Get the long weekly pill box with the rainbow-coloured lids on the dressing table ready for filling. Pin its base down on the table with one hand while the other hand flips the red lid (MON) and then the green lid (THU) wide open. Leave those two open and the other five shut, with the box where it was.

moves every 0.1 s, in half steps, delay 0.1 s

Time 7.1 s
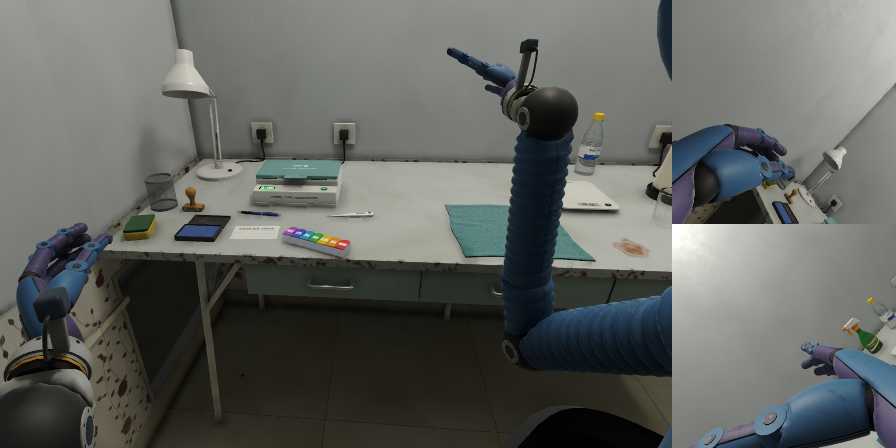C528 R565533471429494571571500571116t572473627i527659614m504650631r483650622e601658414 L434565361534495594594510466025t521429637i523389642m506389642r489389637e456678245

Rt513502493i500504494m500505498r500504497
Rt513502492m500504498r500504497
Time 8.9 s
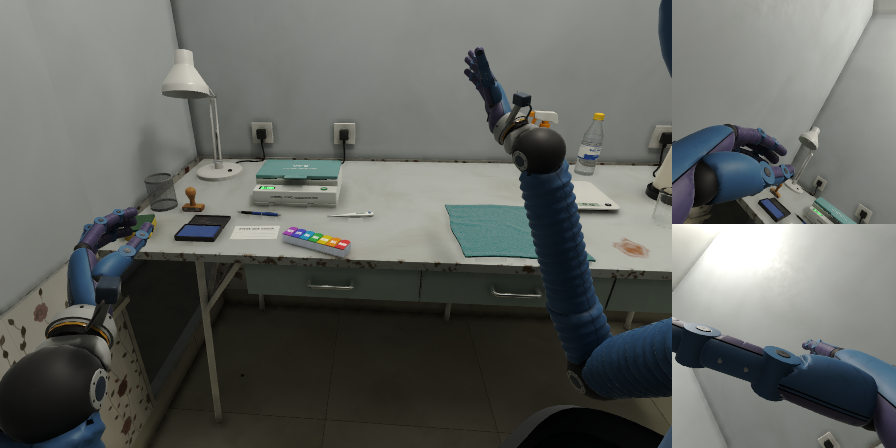C528 R554538469411485542544455577116t634497568i527661611m504673617r481663612e633668403 L438573380549509586580534451022t522426636i523389642m506389642r489388637e445670242

R473528477544472480500t504505490 L511524560496514526500t500502501
R476528476544472478500 L513522560496514526500
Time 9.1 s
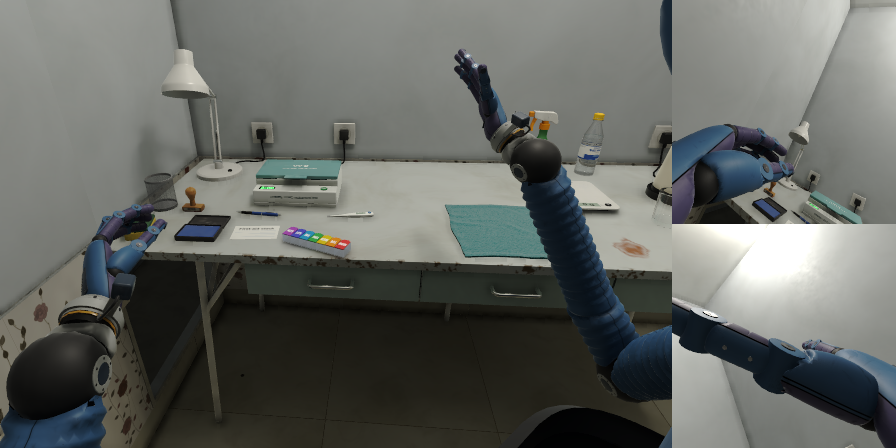C528 R551542466406486531533440573116t638501560i527661611m504673617r481663612e647667400 L440577386553515583573541446021t522425635i523389642m506389642r489388637e439666242

R476526476542474477500 L513520560498516527500
R478526477542474477500 L514520558498516527500
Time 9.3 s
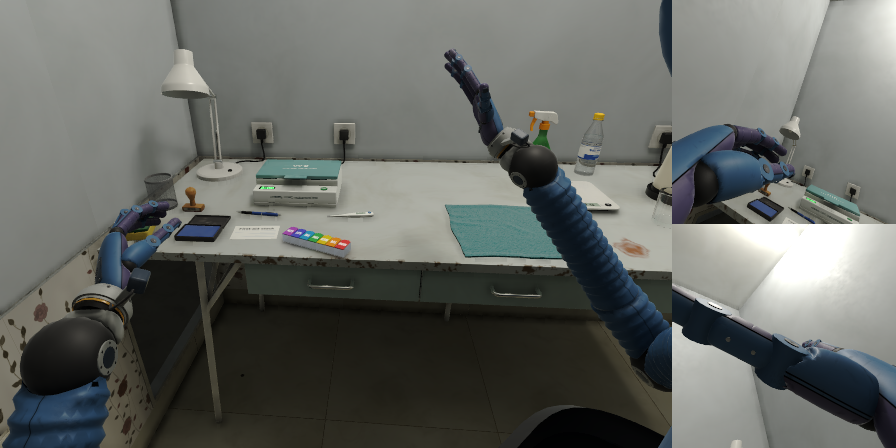C528 R548544464403489523524430567116t639502557i527661611m504673617r481663612e664661400 L441579391555520581568546443023t522427636i523389642m506389642r489388637e434661243

R477524479541474475500 L512522558498516527500
R480522482542476473500 L513522560496516526500
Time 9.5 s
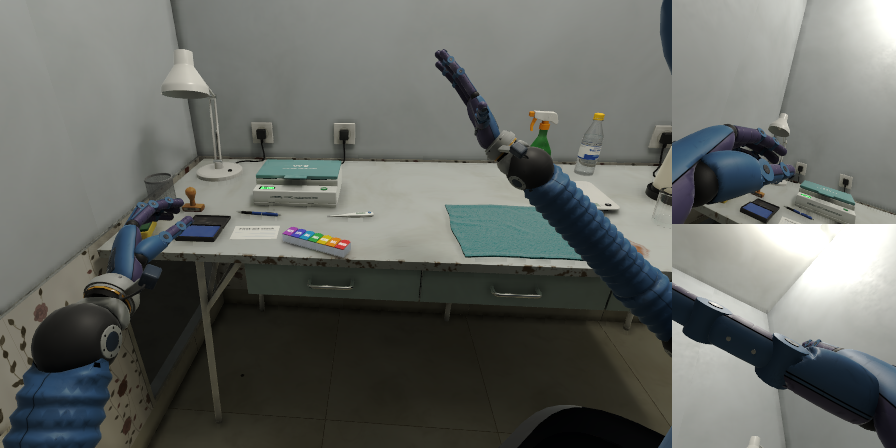C528 R545549461401496511509417554116t639503556i527661611m504673617r481663612e678650403 L443582399558527577557553438023t522428637i523389642m506389642r489388637e428655245

R480518484542476471500 L511520560496516526500
R481516488540476470500 L513520560498516527500
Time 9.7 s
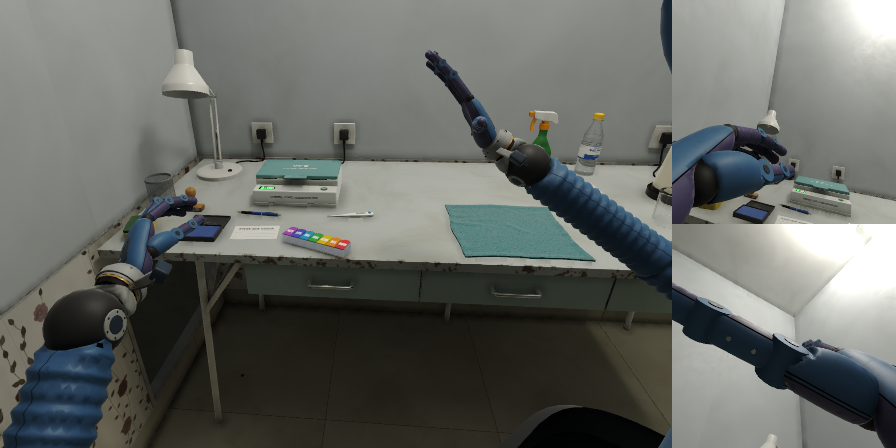C528 R543552459400505503497409542116t639503556i527661611m504673617r481663612e691635407 L445586405560534573548557434023t522428637i523389642m506389642r489388637e423650248

R483510495540476470500e558320549 L512520558498516527500
R487508500536478471500e534344541 L511518553498514522500
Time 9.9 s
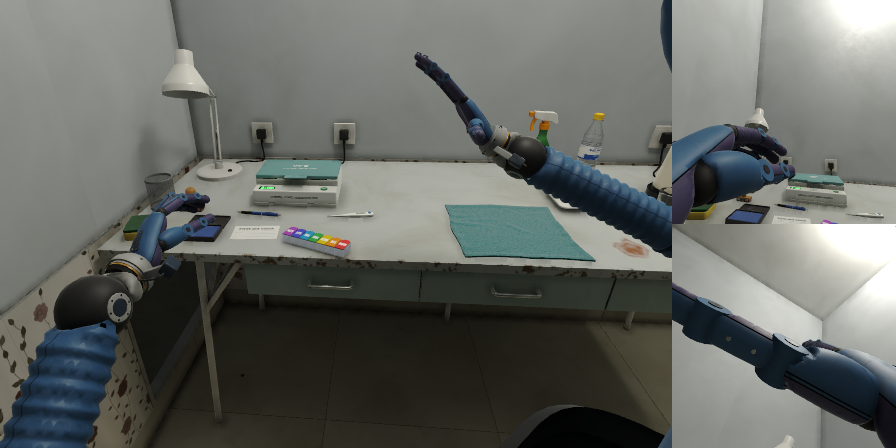C528 R541554457401516496484405527116t639503556i527661611m504673617r481663612e700616412 L446588412560540569538561431023t522428637i523389642m506389642r489388637e419645252

R492502506530482476500e513382533 L510514545498512520500
R494500507525484478500e498416529 L511512539499510518500
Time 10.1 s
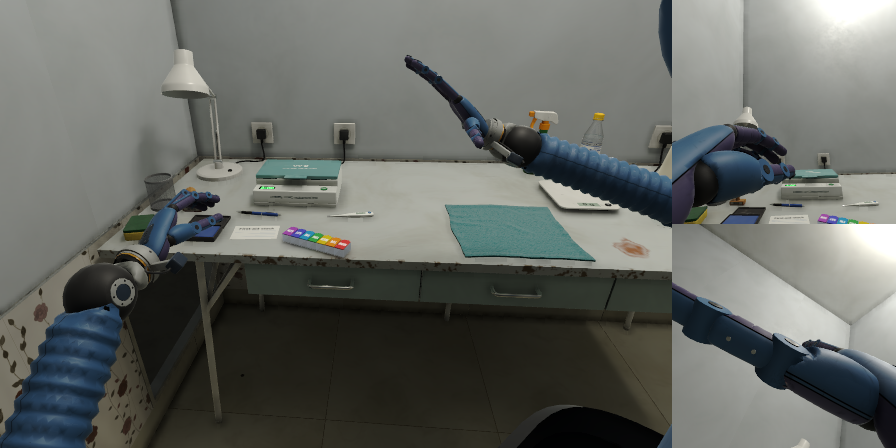C528 R540556458404526491473405513116t639503556i527661611m504673617r481663612e704600416 L447591417560546565530563428023t522428637i523389642m506389642r489388637e416641258

R493500508523486478500e488440528 L509512534499508516500
R494498513521486477500e479462527 L509512534499508516500
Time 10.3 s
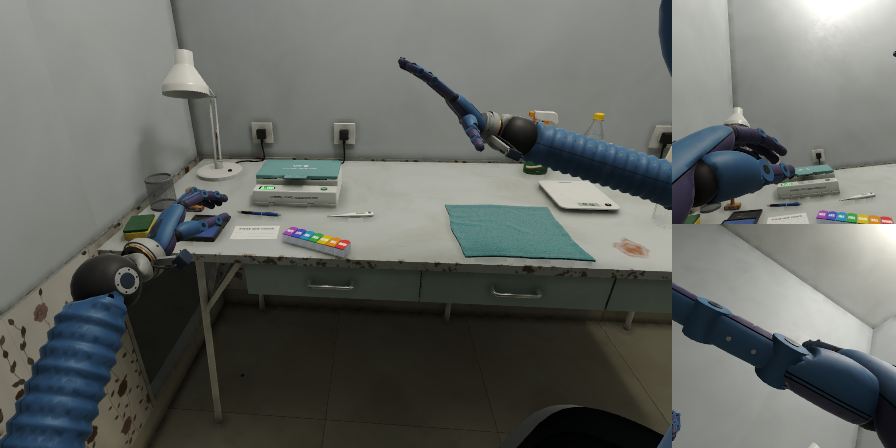C528 R539557459407534488466406503116t639503556i527661611m504673617r481663612e704591419 L448593421559550563523564427023t522428637i523389642m506389642r489388637e416640262

R495496517521486479500e471482529 L509510534499510516500t500499500
R494498521521486479500e464498531 L510510536499510516500
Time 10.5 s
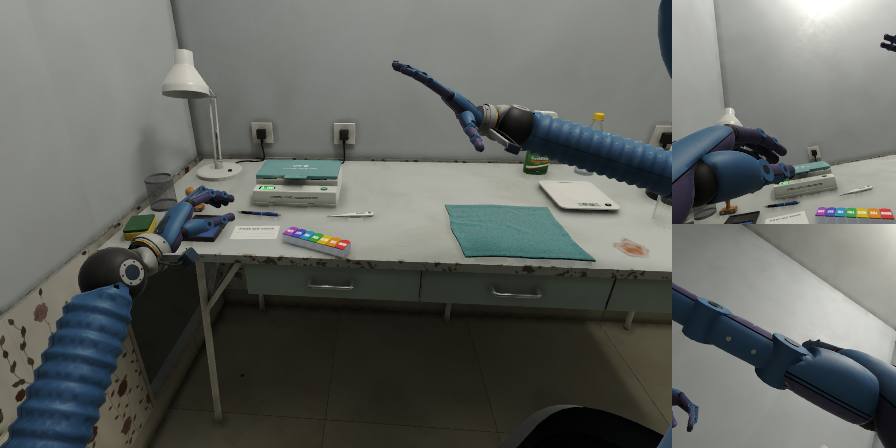C528 R539557461410542487458409494116t639503556i527661611m504673617r481663612e703586422 L449595425558554561517565426023t522428637i523389642m506389642r489388637e416639267

R491502529524484474500e449508539 L513514541499510518500
R491504537526482470500 L513516548498512520500
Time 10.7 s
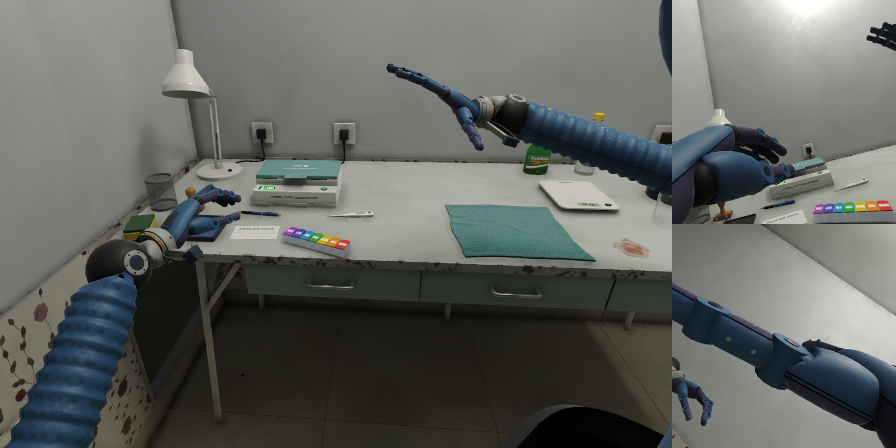C528 R538558463415550486452414485116t639503556i527661611m504673617r481663612e700585425 L450597429557558558510566425023t522427636i523389642m506389642r489388637e416638271

R489512551527478466500 L512518552497514524500t500499500
R487526563526476462500 L514520556496514526500
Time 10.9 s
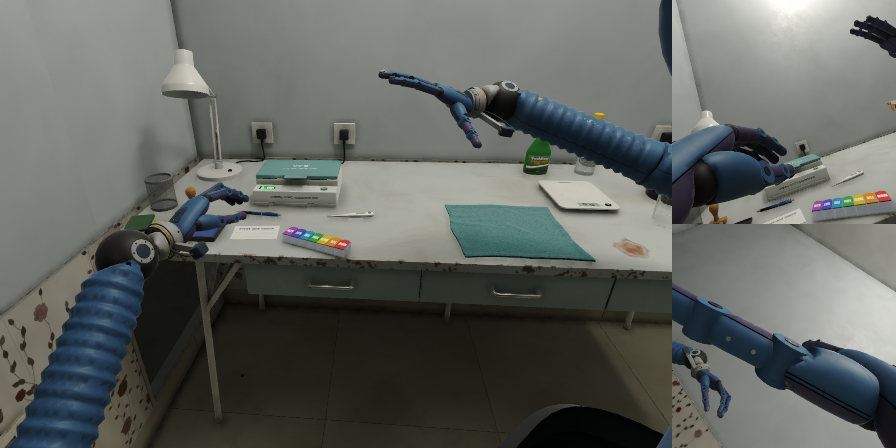C528 R538560468422561485444422473116t639503556i527661611m504673617r481663612e694586429 L452599435555563555501566424023t522427636i523389642m506389642r489388637e417636277

R485548573524474461500 L516520559498514527500
R485568579520472460500 L516520559498516527500t500501500
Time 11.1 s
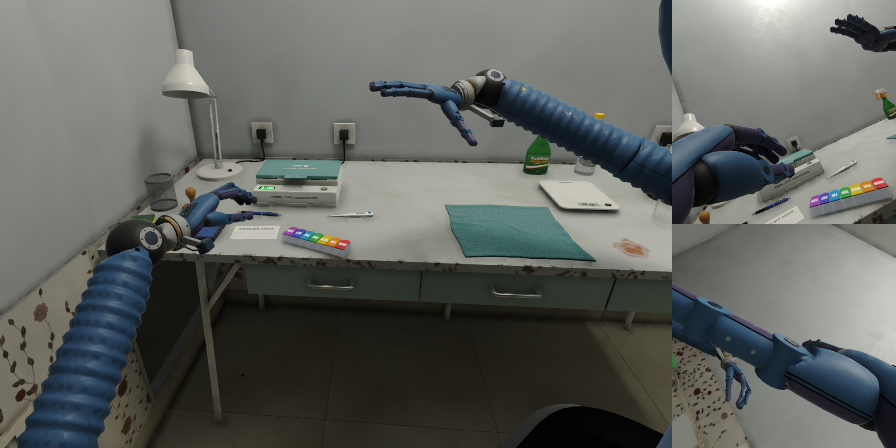C528 R537564476433572485437433460116t639503556i527661611m504673617r481663612e684586435 L453602441552568551490564424022t522426636i523389642m506389642r489388637e417634285

R483588576515472463500 L516520559498516527500
R485598573512474468500 L516518559498514527500t499500500
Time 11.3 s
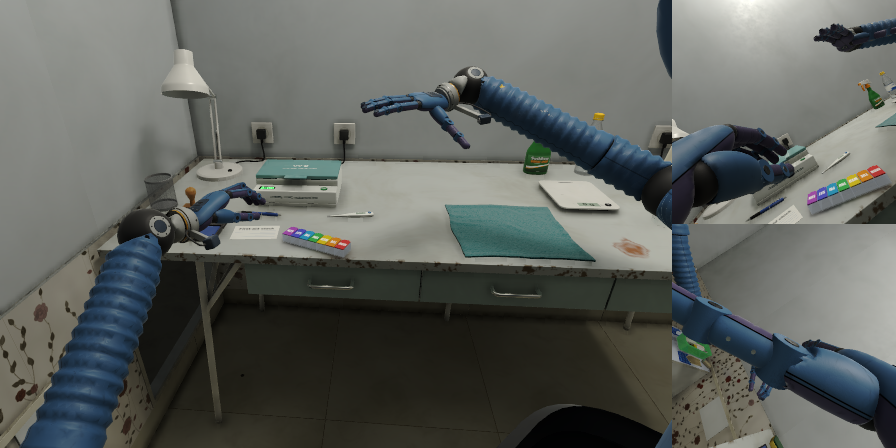C528 R536571482442580483434442452116t639503556i527661611m504673617r481663612e673586441 L454605446549572548482563424022t522426636i523389642m506389642r489388637e419631292

R485608564510478472500 L518522560498514527500t500498499
R486612561507478475500 L518522560498516527500
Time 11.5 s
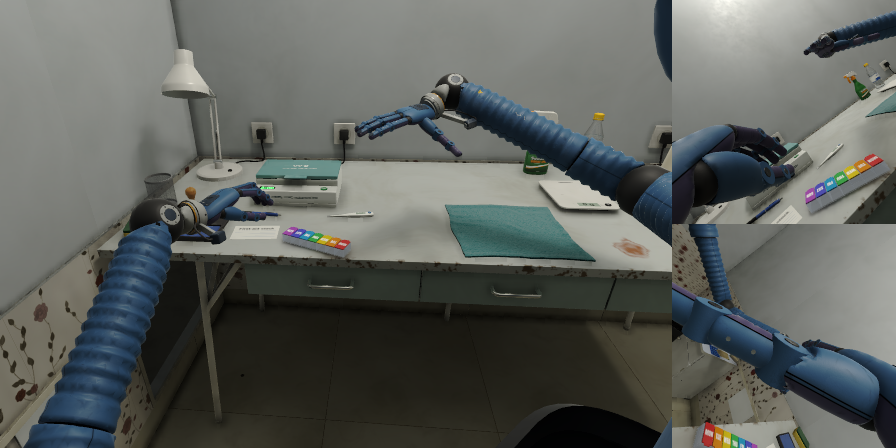C528 R535582490453586481433452443116t639503556i527661611m504673617r481663612e663587445 L456607452545577545472560425023t522427636i523389642m506389642r489388637e420628300

R485616556504478478500 L518526558498516527500t500499500
R486618554504480480500 L516532557498514527500t500499500
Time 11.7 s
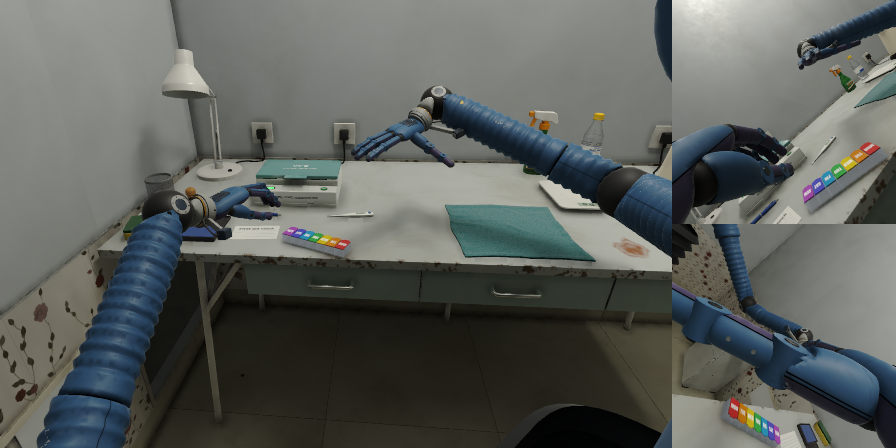C528 R534598499465591479435460435116t639503556i527661611m504673617r481663612e654589448 L458611460538583541460555427021t522425635i523389642m506389642r489388637e423625307

R488610548503482482500 L514538550498512522500t500500501
R489596543503484484500 L512540537499510518500t500502501
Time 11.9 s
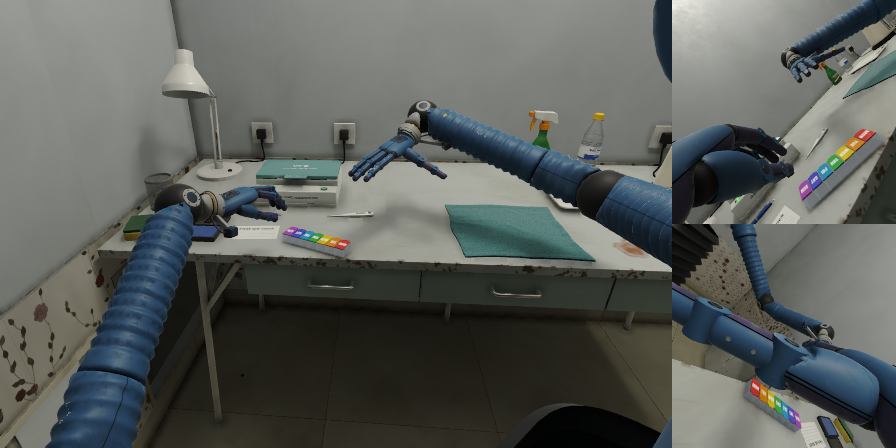C528 R533611504473594478438465430116t639503556i527661611m504673617r481663612e645591449 L459616467533586539451550429021t522425635i523389642m506389642r489388637e425622314

R490574533503486489500 L508534523500506513500t500503501
R492552521502490492500 L506526514500504508500
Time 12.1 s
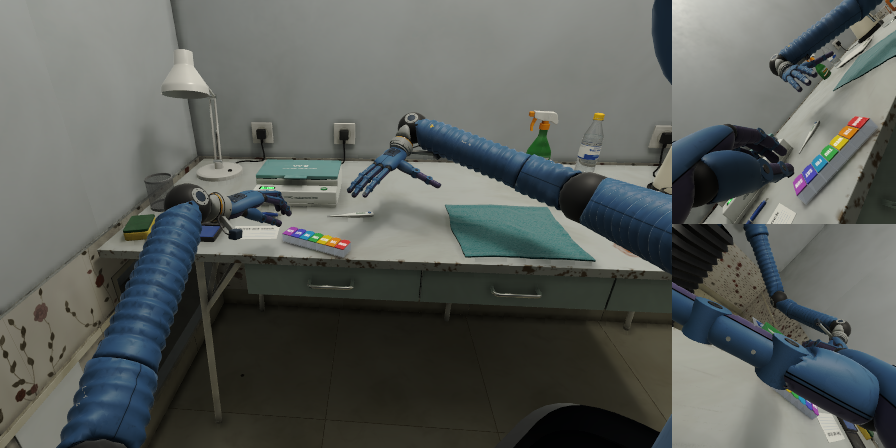C528 R532621509479595476440468426116t639503556i527661611m504673617r481663612e637592451 L460621470529588537446547430022t522426636i523389642m506389642r489388637e428620319

R497528511 L503514505t500501500
R499510502 L502502501t500498499
